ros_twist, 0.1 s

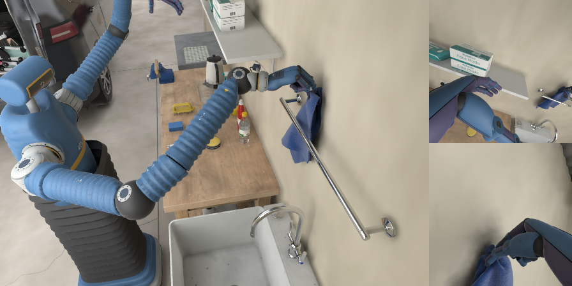R 1019 -353 1048, 81 -10 -57, 49 -40 77, 3, tips 17 23 145, 15 43 143, 7 38 67, -9 36 57. L 592 187 1182, 31 -79 -53, -87 -46 17, 116, tips 15 27 139, 23 -111 142, 6 -111 142, -11 -112 137. Camera 613 -1126 1556, 8 75 -65, 99 -15 -6

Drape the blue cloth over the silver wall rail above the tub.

right_twist: {linear: {x: -0.097, y: 0.002, z: -0.045}, angular: {x: 0.00, y: 0.00, z: 0.00}}
right_gripper: {position: 0.000}
right_thumb: {thumb_x: 0.000, thumb_y: 0.000, thumb_z: 0.000}
right_index: {index_x: 0.000, index_y: 0.000, index_z: 0.000}
right_middle: {middle_x: 0.000, middle_y: 0.000, middle_z: 0.000}
right_ring: {ring_x: 0.000, ring_y: 0.000, ring_z: 0.000}
left_twist: {linear: {x: 0.002, y: 0.004, z: -0.001}, angular: {x: 0.00, y: 0.00, z: 0.00}}
left_gripper: {position: 0.116}
left_thumb: {thumb_x: 0.000, thumb_y: 0.000, thumb_z: 0.000}
left_index: {index_x: 0.000, index_y: 0.000, index_z: 0.000}
left_middle: {middle_x: 0.000, middle_y: 0.000, middle_z: 0.000}
left_ring: {ring_x: 0.000, ring_y: 0.000, ring_z: 0.000}
